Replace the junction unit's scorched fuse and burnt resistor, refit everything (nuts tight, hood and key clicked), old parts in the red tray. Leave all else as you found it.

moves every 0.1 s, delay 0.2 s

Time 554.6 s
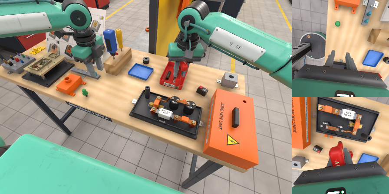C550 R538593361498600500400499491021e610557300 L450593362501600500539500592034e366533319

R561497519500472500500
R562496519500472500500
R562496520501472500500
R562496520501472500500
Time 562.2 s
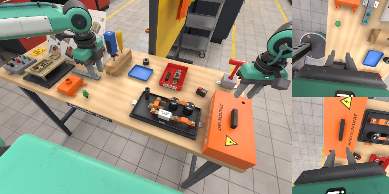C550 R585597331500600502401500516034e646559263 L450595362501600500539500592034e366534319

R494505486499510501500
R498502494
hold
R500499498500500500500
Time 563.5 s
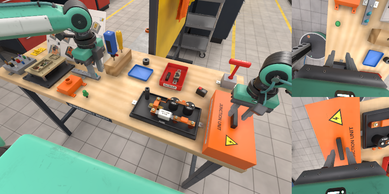C550 R582611320500600500408499539034e649565256 L450595362501600500539500592034e366534319

hold
hold
hold
R500499499500500500466
hold
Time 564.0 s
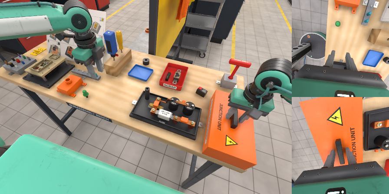C550 R582614320500600501408499539034e649567256 L450595362501600500539500592034e366534319

hold
hold
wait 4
R500489499
R500477499
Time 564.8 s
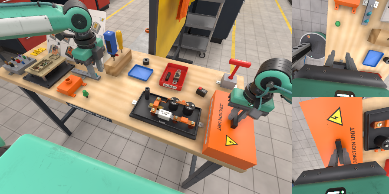C550 R582614320500600501408499539016e649567256 L450595362501600500539500592034e366534319

R497461500500498500500
R492450502500494500500
R479453506500484500500
R466464510500475500500e480479536
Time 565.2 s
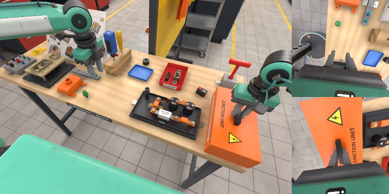C550 R581606320499600500408499538016e649564257 L450595362501600500539500592034e366534319

R458476512500469500500e477473537 Le503497502
R457482513501468500500e474476537
R457487512501468500500e471488537
R457489512501468500500e471494535
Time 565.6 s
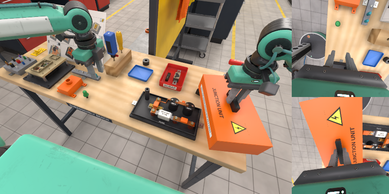C550 R569591324500600500400500506016e642554270 L450596362501600500539500592034e366534319

R457493512500468501500e468496534
R456496513500468501500
R456500513501468501500
R456502512501468500500
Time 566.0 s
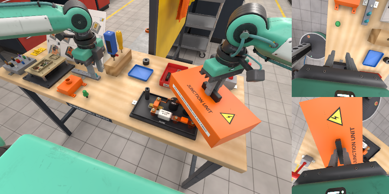C550 R548586331500600500411500454016e626549288 L450595362501600500539500592034e367533319

R457505511500468500500
R459505511500470500500
R468504509501476501500
R478502505501484501500
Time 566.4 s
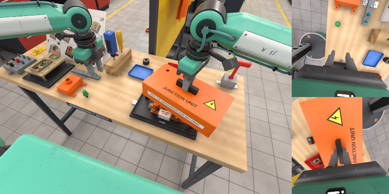C550 R532587336500600500438500421016e615550297 L450595362501600500539500592034e367533319

R490501501500492500500
hold
hold
hold
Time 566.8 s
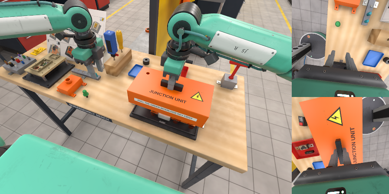C550 R521589339500600500461500408016e606551303 L450595361501600500539500592034e367533319

R501508499
R501517498
R501518498
R501513498
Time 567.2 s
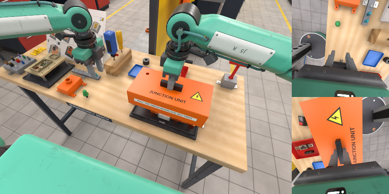C550 R521591339500600500461500408016e606552303 L450595362501600500539500592034e367533319

R501510498
R501509498
R501508499
R501509499
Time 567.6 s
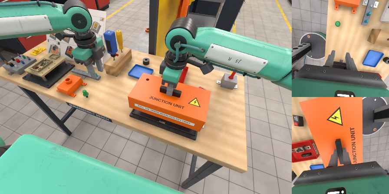C550 R522598339500600500461500408016e606555303 L450595362501600500539500592034e367533319

R500509498
R500509498
R500508498
R501508499
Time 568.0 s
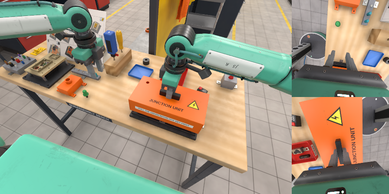C550 R522602339500600500461500408016e607558302 L450595362501600500539500592034e367533319

R501509499500499501500
R501509498
R501509498
R500507498
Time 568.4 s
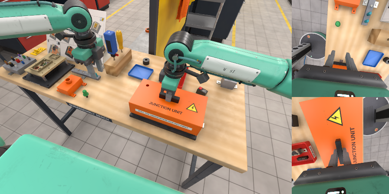C550 R522607339499600500461500408016e607560302 L450595362501600500539500592034e367533319

R500504498
hold
hold
R500499498500500500500
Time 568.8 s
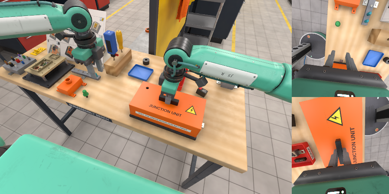C550 R522610339499600500461500408016e607562302 L450595362501600500539500592034e367533319

R500500498
R501502499
R501505499
R501508499
R501511500
hold
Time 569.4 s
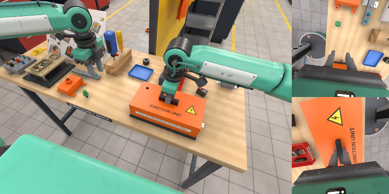C550 R522610340499600500461500408016e607562302 L450595362501600500539500592034e367533319

hold
R501506499
R501503499500500500520
R501502499
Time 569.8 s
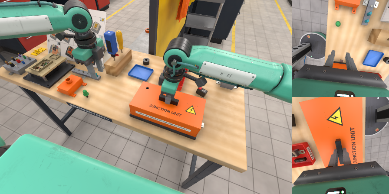C550 R522611340500600500461500408016e607563303 L450595362501600500539500592034e367533320

hold
hold
R500498498
hold
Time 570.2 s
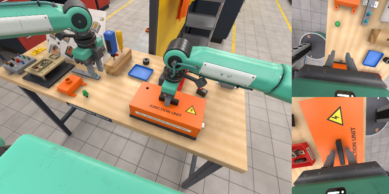C550 R522611340500600500461500408036e607563302 L450595362501600500539500592034e367533319

hold
hold
R505489496 L494505499
R512478492500500500524 L485513499
R527471484 L474522500
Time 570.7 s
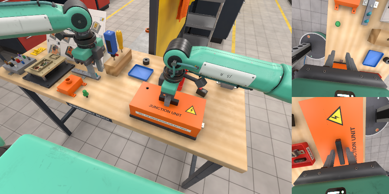C550 R522611340500600500461500408036e607563302 L450595362501600500539500592034e367533319

R541469475 L466529501
R550469470 L462533501
R554471468 L464532501
R556476467 L471525500
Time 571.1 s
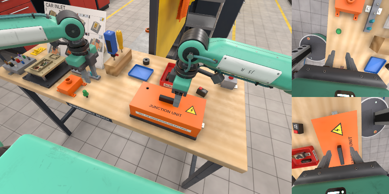C550 R532601334499600500461500408060e617558296 L440604362501600500539500592034e361540313

R558482466 L481516500
R558488466 L491507500
R555493467
R543496474
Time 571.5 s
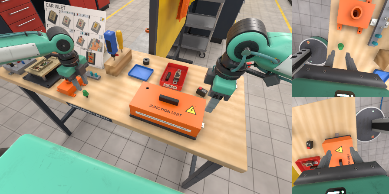C550 R554590321499600501461500408060e636554278 L427615363501600500539500592034e355548306

R530498481
R515499490
hold
hold
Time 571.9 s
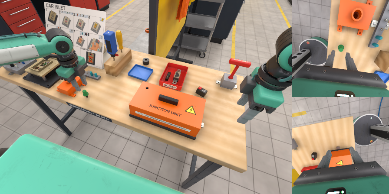C550 R572588310499600501461500408060e648554260 L426615364501600500539500592034e354548305

hold
L500510499
L500521500
L500526500
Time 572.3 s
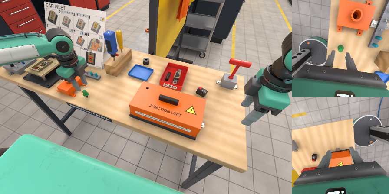C550 R574588309499600500461500408060e649554258 L426616364500600500539500592034e354548305

L501524500
L500514499
L500504498
hold
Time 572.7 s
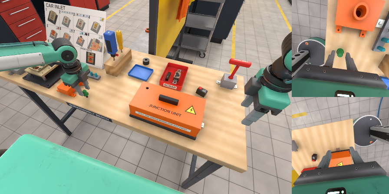C550 R574588309500600500461500408060e649554258 L426626364500600500540500592034e355549307

hold
R501499499 L500499499500500500466
hold
hold
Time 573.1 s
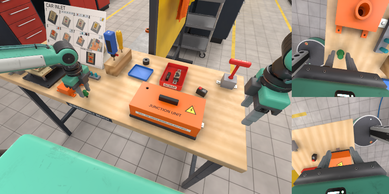C550 R574588309500600500461500408060e649554259 L426627364500600500539500592034e355549307

hold
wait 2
L501488499
L502476499
L511463498
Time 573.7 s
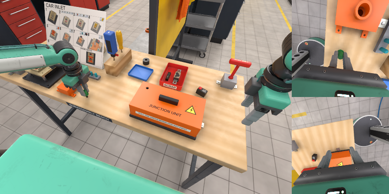C550 R574588309500600500461500408060e649554258 L426627364501600500539500592017e355549307

L523457497
L540465497
L555479496
L562487496
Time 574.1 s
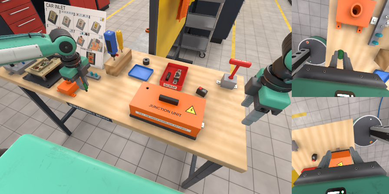C550 R574588309500600500461500408060e649554259 L433612364501600500539500592017e359545312

L563488495
L562488495
L562487495e548481538
L562487495e552480535
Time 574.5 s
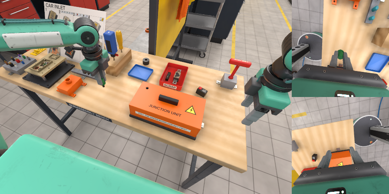C550 R574588309500600500461500408060e649554258 L455607362500600500539500592017e370539325

L562488495e554482531
L560488495
L555488495
L542491496501500500500
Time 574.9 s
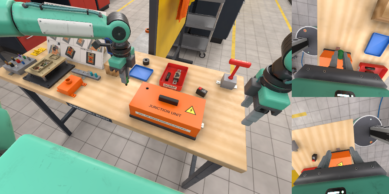C550 R574589309500600500461500408060e649554258 L481602361500600499539500592017e391531339

L528494497
L513496499
L503498499500500499500
hold
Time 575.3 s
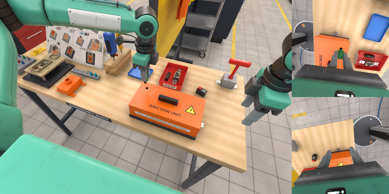C550 R573588309499600500461500408060e648554258 L499598359500600500539500592017e408527346

L499500499
hold
hold
hold
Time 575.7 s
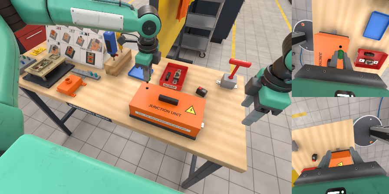C550 R574588309500600500461500408060e649554258 L501598359501600500539500592017e409528347

L498500500
Le502498500
hold
hold
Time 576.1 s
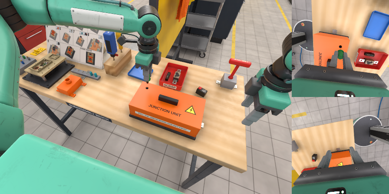C550 R573588309499600500461500408060e649554258 L501598359501600500539500592017e409527346

L500509499
L499518499
L499520499
L499515499
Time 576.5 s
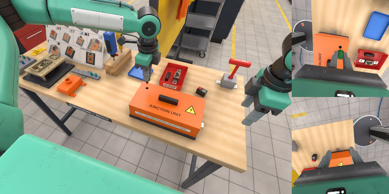C550 R573588309499600500461500408060e649554258 L501600359501600500539500592017e409528347

L499511499
L500509498
L500505499
hold
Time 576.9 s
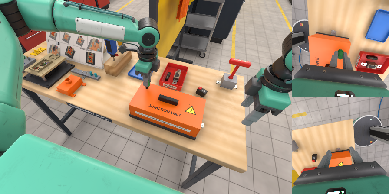C550 R574588309499600500461500408060e649554258 L500607359501600500539500592017e410531348

hold
L499504499
L499507499
L499508499
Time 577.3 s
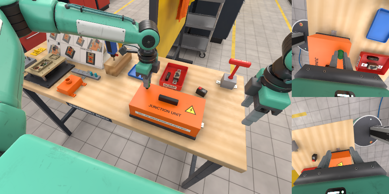C550 R574588309499600500461500408060e649554258 L501608359500600500539500592017e410532348

L499507499
L499509499e505502502
L499510499
L499509499
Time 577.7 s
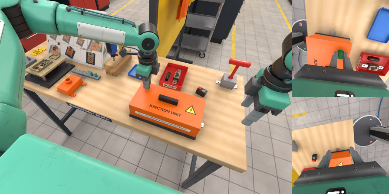C550 R574588309499600500461500408060e649554259 L500610360501600500539499592017e410533349

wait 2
L499502499
L499501499500500500519
L499500499
hold
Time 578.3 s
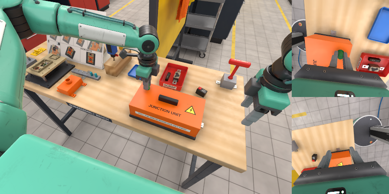C550 R574589309499600500461500408060e649554258 L500612360501600500539500592017e410533349

hold
hold
hold
hold
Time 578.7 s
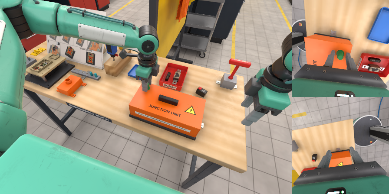C550 R573589309499600500461500408060e649554258 L500612359501600500539500592036e410533348

L497491498
L491482498500500500524
L476477496
L460476495e462493482
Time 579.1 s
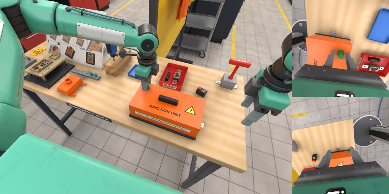C550 R573589309499600500461500408060e649554258 L499608359501600500539500592036e408532347

L450475494e453494476
L447474494e450498472
L449475494e453502471
L453477495e460504472
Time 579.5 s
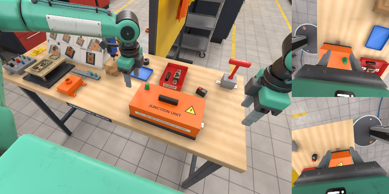C550 R574589309499600500461500408060e649554258 L483599357501600500539499592060e395530341

L464482496
L476488497
L488493498
hold
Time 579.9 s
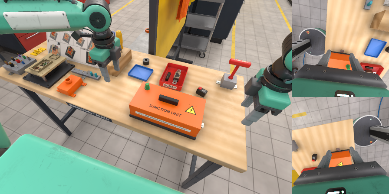C550 R574588309499600500461500408060e649554258 L465591356501600500539499592060e377531329

hold
hold
hold
hold
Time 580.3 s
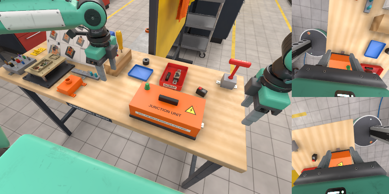C550 R574589309499600500461500408060e649554258 L463590356501600500539500592060e374532327

hold
hold
hold
hold
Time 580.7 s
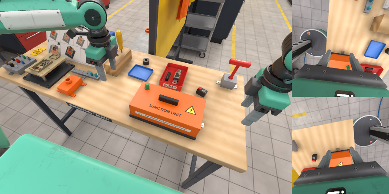C550 R574589309500600500461500408060e649554258 L463590356501600500539500592060e375532327

hold
hold
hold
hold
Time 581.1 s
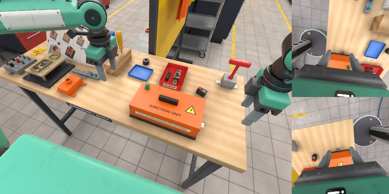C550 R574589309500600500461500408060e649554258 L463590356501600500539500592060e375531327

done
